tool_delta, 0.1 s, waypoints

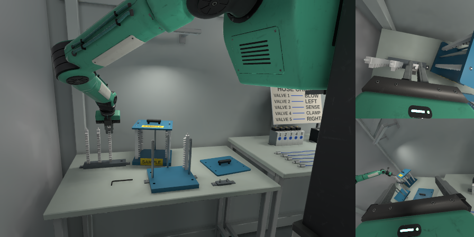R 606 58 975, -83 16 54, 56 32 76, 110. L -341 308 1032, -12 87 47, 97 0 25, 13. Base. Camera 499, 1 22 98, 100 -3 0

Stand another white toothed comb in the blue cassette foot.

R500500500500500500500 L506513470500499500487 B500499500
